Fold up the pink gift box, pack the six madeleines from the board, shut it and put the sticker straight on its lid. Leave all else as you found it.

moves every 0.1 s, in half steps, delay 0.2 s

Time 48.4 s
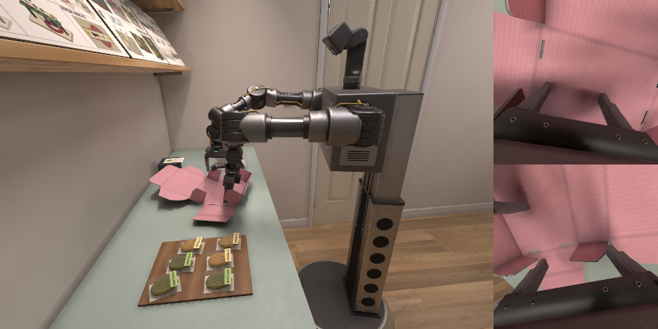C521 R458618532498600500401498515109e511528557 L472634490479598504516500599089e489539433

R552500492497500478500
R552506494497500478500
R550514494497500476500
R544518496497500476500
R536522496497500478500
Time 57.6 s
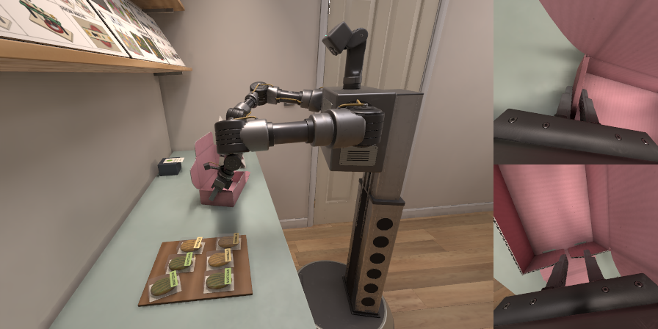C521 R470619530478597503404478517031e515525573 L455627475450586509517500599015e487541413

hold
hold
hold
hold
L492516496498504498500
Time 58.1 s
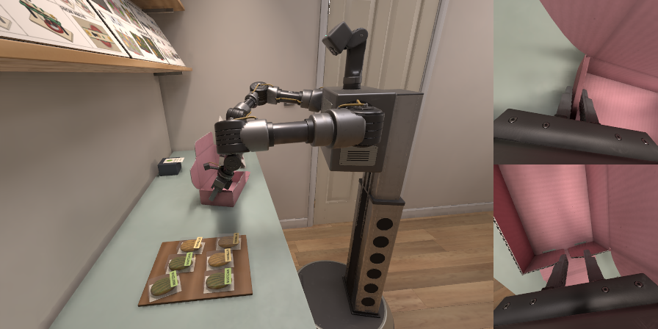C521 R470619530478597504404478517031e515525573 L455627475450586509517500598014e487541413

L488524499498510498500
L490526498
L492522496500504500494
L494520494
L494522494
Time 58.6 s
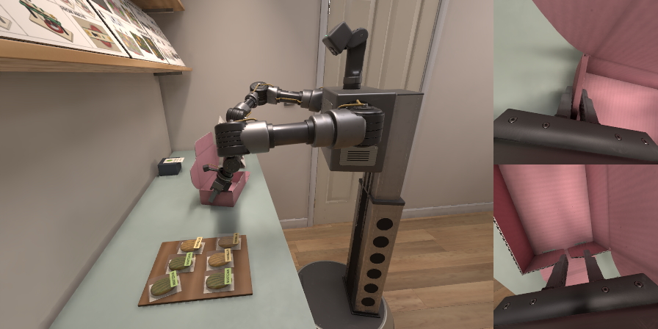C521 R470619530478597504404478517031e515525573 L454629475451587511522500598014e488543412

L494526494498500500504e500510502
L494530494e500510502
L494534498500502504506
L494538498500502504490
L494538498502502504494
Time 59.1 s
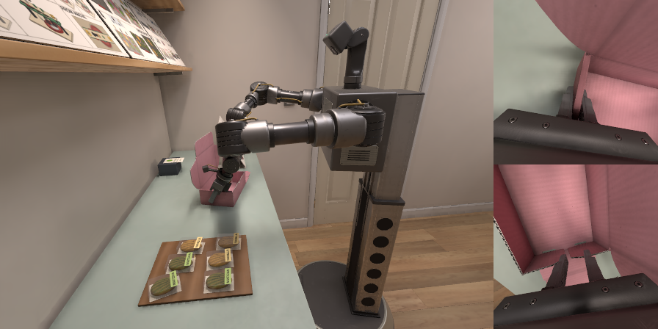C521 R470619530478597504404477517031e515525572 L454630475453587510521500598011e488543413

hold
hold
hold
L494538500
hold
